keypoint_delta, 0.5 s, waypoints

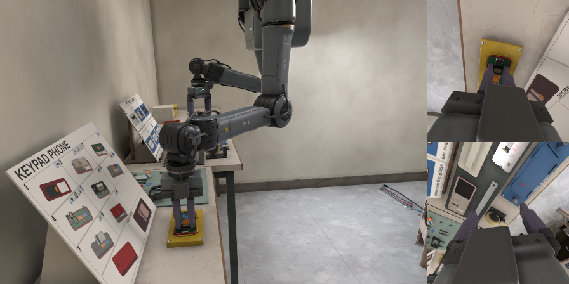R -71 238 1513, 0 100 0, 68 0 73, 94. L -88 379 754, 0 100 0, -100 0 -5, 21. Base. Camera 1213, -1 24 97, 100 5 0

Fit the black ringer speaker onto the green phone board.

L500500500494500500506500500
